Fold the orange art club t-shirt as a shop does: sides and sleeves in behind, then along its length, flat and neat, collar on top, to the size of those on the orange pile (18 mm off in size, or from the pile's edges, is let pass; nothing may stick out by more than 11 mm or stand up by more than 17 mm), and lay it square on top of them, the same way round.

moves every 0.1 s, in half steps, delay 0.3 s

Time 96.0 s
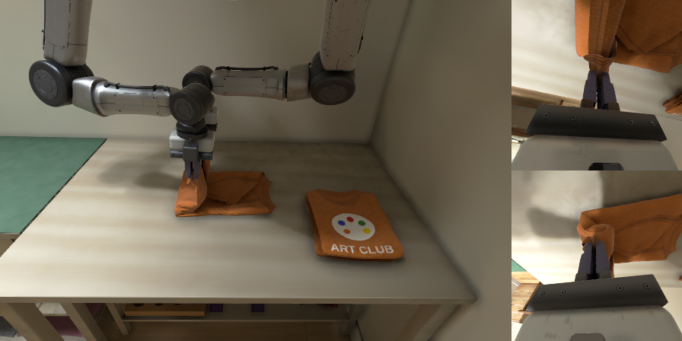C535 R463600423490600500599510505004e547543407 L465600386491600500599509506007e390552408

R530524502500500506500 L532524501500500506500
R530524502500500506500 L530524502500500506500
R530524502500500506500 L530524502500500506500
R530522502500500506500 L530522502500500506500
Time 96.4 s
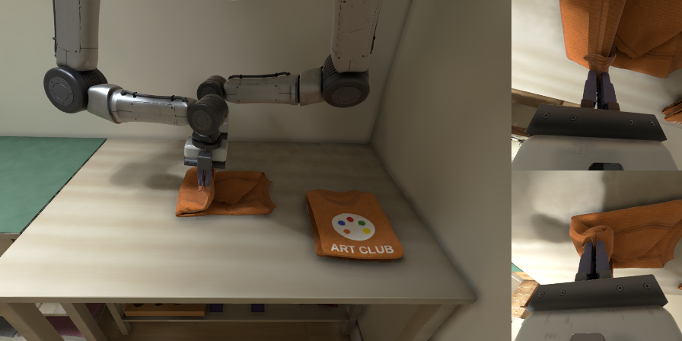C535 R469606423486599499599514505004e553543404 L471606387486599499599514506007e399554406

R530520502500500506500 L530520502500500506500
R530520502500500506500 L530520502500500506500e540508503
R532520501500500506500 L530520502500500506500
R532520503500500506500 L532518503500500506500
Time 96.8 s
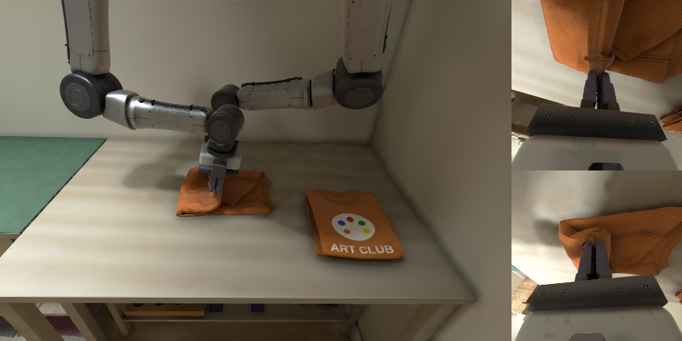C535 R476611424481598499598519505004e559542401 L478611387481598499598519506007e408556405

R534520503500500506500 L534518501498500507500
R535518500500500506500 L534518503500500506500
R536518502500500506500 L534518503500500506500
R534518503500500506500 L534516501500500506500
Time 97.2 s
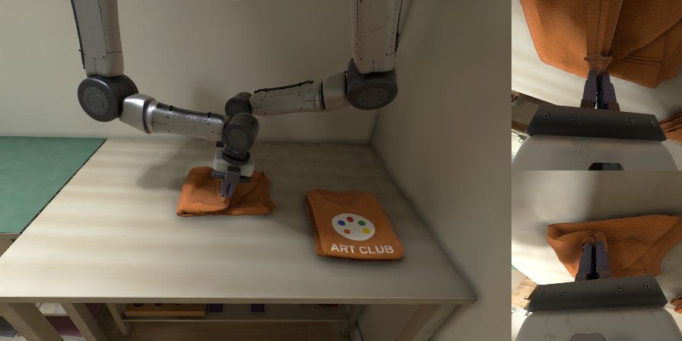C535 R482615424477597499597523505004e564541399 L484615388477597499597523506007e415557405

R528514502500500506500 L530514502500500506500
R525512501500500506500 L525512501499500504500
R517508501 L517508501499500504500
R511506501 L511506501
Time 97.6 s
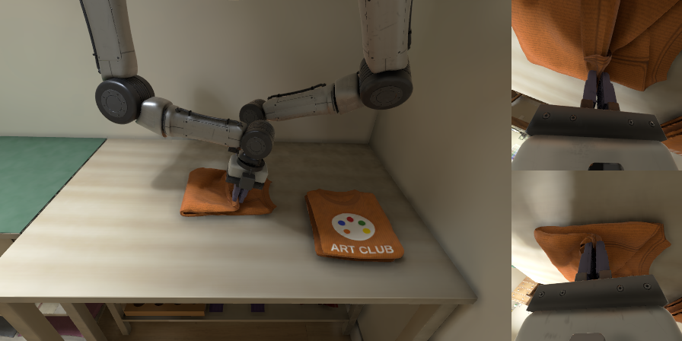C535 R490619424471596498596529505004e571539396 L492619388471596499596529506007e427558404

R504502501
L502500499
R500500500
hold
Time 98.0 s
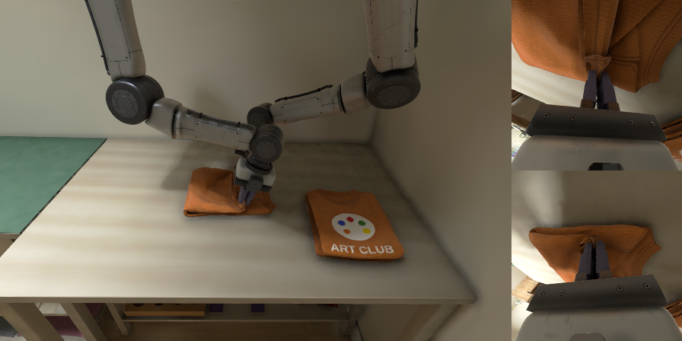C535 R493621425470595498595530505004e573539395 L495621388469595498595531505007e431558404

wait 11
R502500499 L502502501
R506502500499500502500 L504502501
R511504501 L510502499
R513506502 L515504500
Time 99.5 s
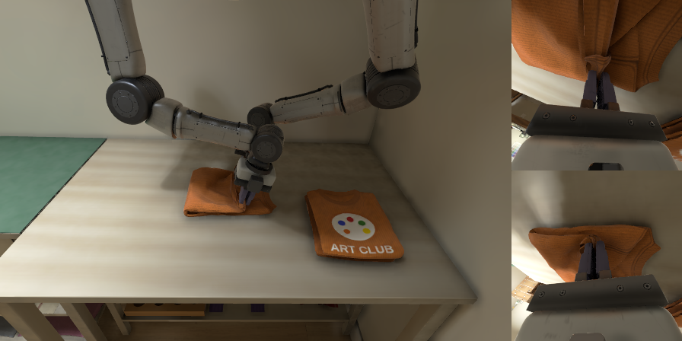C535 R493621425470595498595530505004e573539395 L495621388469595498595531505007e431558404

R515506500 L515506502
R515506500 L513506502
R515504500 L515506500
R515504500 L513506501
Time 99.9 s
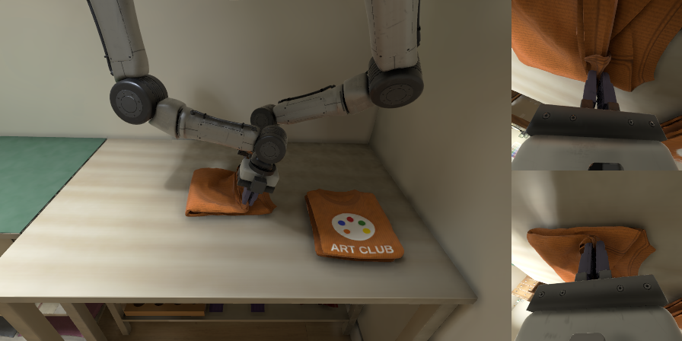C535 R495622425469595498595531505004e574538395 L497622388469595498595531505007e433557403

R511504501 L511504501
R507504502 L506502500
hold
L502500499
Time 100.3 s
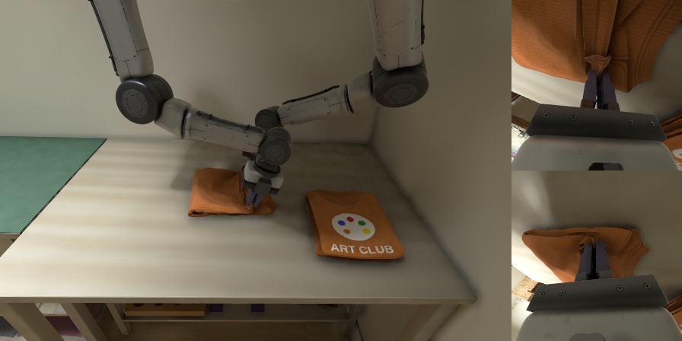C535 R499623425469595498595531505004e576537394 L501623389469595498595531505007e437557403

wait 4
R500500500500500500507 L500500500500500500510
R502498499500500500518 L502500499500500500516
R502498499499500498500 L502498499
R502498499501500498529 L502496501499500498527
R502498501501500498500 L502498501
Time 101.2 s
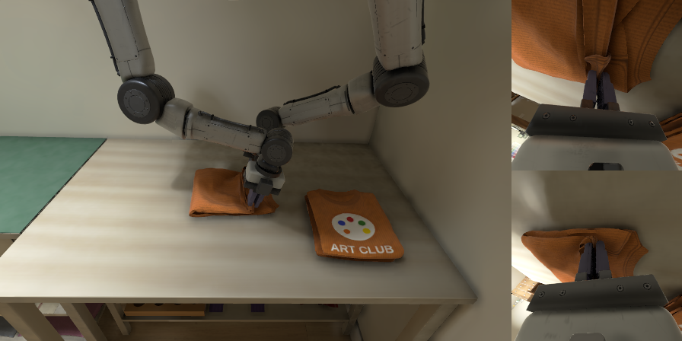C535 R499623425469595498595531505004e576537394 L501623389469595498595531505007e438557403

R502498499501500498528 L502498499501498498523
R502496499501500498500
R502496499499500498521 L502498499499500498517
R502498501499500498500
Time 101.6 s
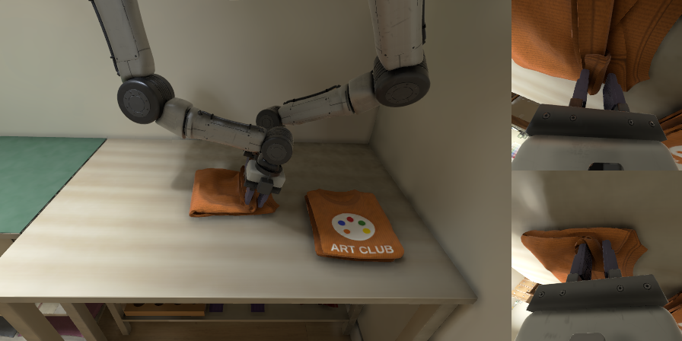C535 R499623425470595498595530505026e576537394 L501623389470595498595530505031e437557403

L501498502
hold
L500500500
hold
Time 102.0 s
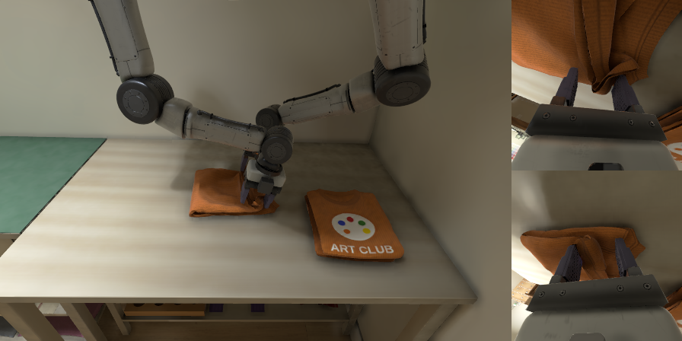C535 R500622425472596498596528505056e576537394 L502622389472596498596528506057e437557403

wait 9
R500500500500500494500 L500500500501500496500
R500502500501500489500 L502502499501500489500
R498504501500500485500 L500506500502500485500e478502510
R502506499501500481500 L500508500501502481500
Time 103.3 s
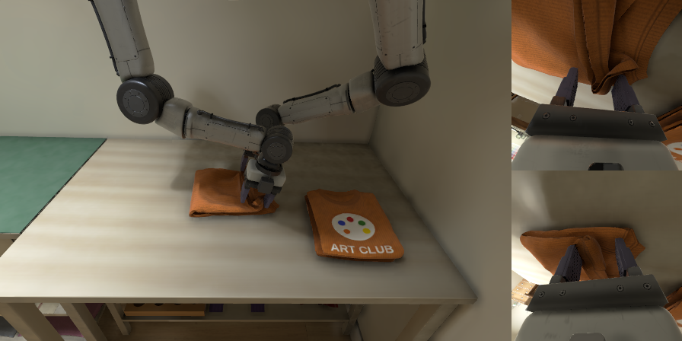C535 R500622425472596498596528505056e576537394 L502622389472596498596528506057e437557403

R502508501502500479500 L502506501502500479500
R502508499502500479500 L502506499502500479500
R502504499501500483500 L502504499501500481500
R502502499501500487500 L502504499500500485500
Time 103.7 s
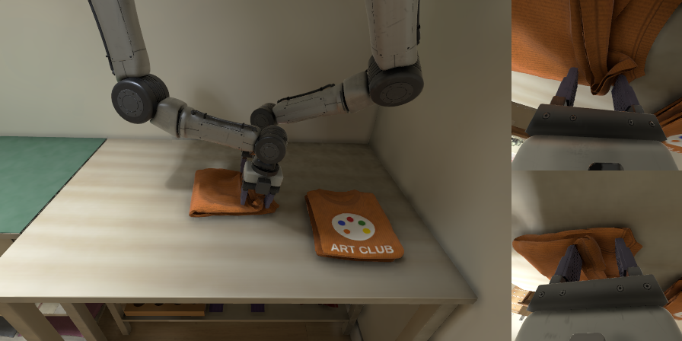C535 R500623425485599499599515506056e572538397 L502623389484599499599516506057e431558405

R504504501499500490500 L504502501500500492500
R508504500 L506502500501500496500
R511502501501500498500 L511502503
R515500500501500498500 L517502501499500498500
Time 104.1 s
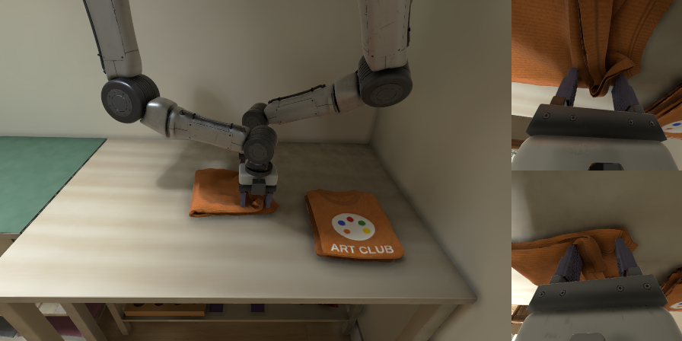C535 R501624425496600500600504506056e569539398 L503624389496600500600504506057e427558406

R519500501 L519500501499500498500
R523500502499500498500 L521500500
R525502501 L523500502501500498500
R523502502499498498500 L523500502
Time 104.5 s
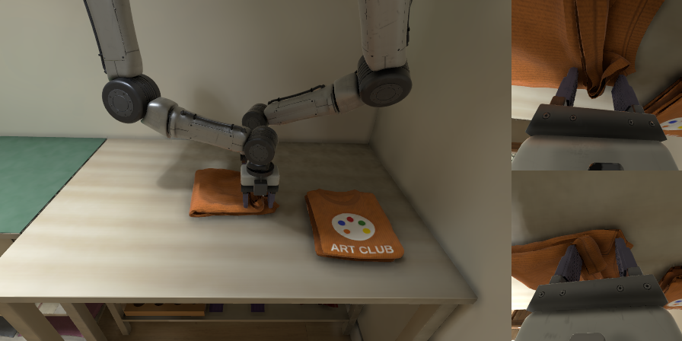C535 R503624425499600500600501506056e570538398 L506624389499600500600501506057e429558405

R520500503 L521502500
R519500501 L519502501
R519502501 L519500501
R519502501 L519500501
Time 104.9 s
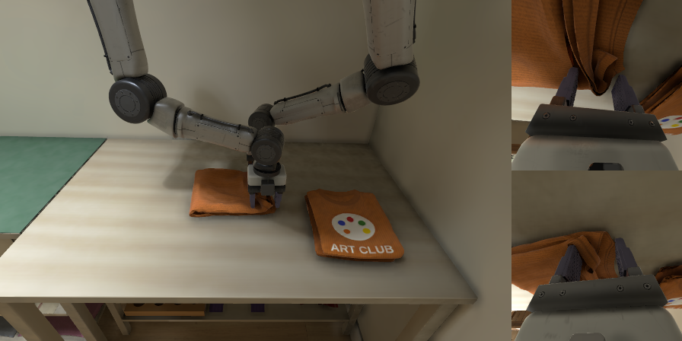C535 R508625426500600500600500506056e573537397 L511624389500600501600500506057e434557405

R519500501 L520500503
R519500501 L519502501
R519502501 L519502501
R517502501 L517500501e517498508
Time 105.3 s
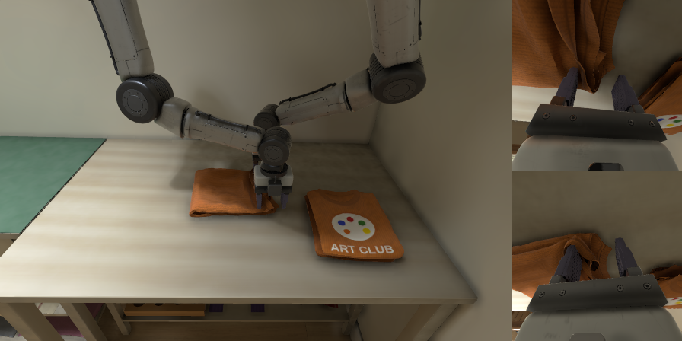C535 R513625426501600500600499506056e576536397 L515625389500600501600500506057e438557405

R515500502 L515500502
R513500502 L513500502
R510500499 L510500499
R506500500 L506500500
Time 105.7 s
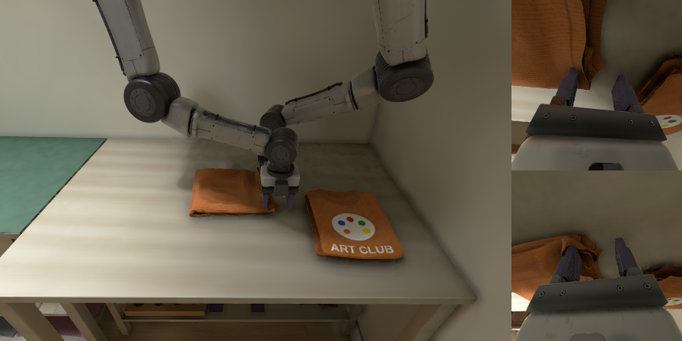C535 R516625426500600500600500506056e578534396 L519625390500600501600500506057e442556405

R502500501
hold
hold
hold
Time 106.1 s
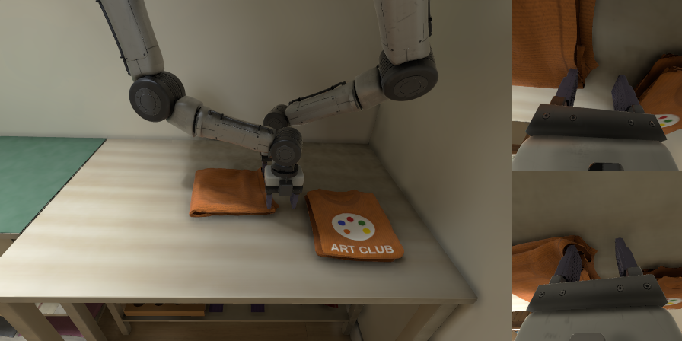C535 R518625426500600500600500506056e579534395 L521625390500600501600500506057e444556405

hold
R502500499 L502500499
R506500500
R513498501500502500500 L502498499498500499500
R517498501 L502496499
R517496501 L502494499
R516496499 L504492499
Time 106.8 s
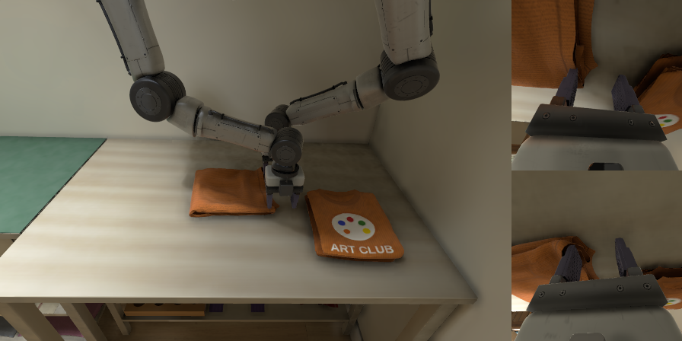C535 R520625426500600500600500506056e580533395 L521625390500600500600500506057e444556405

R515496500 L504492499
R508494500 L502492499
R502490499 L500488500
R500484500 L496484501
